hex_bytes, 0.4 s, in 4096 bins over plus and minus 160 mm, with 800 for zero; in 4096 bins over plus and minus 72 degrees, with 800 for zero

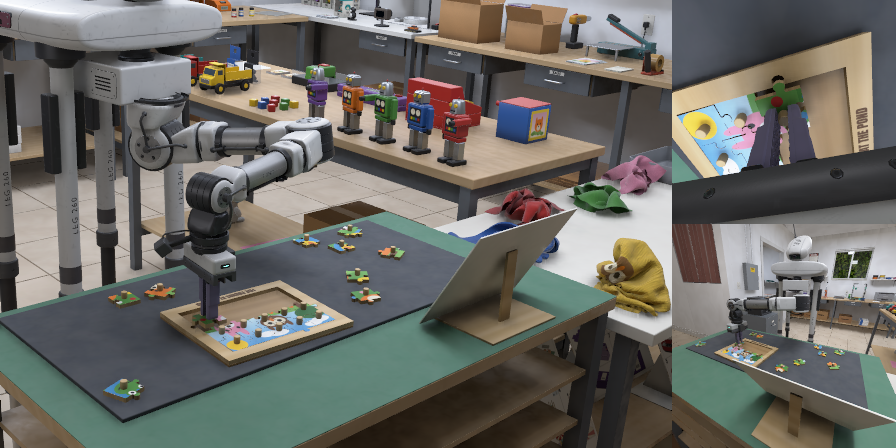R -194 703 1496, 0 100 0, -60 0 80, 10. Base. Camera 750, 2 33 94, 100 -5 0

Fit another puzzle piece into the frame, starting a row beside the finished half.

8277F081A7FF801810FFF800800800
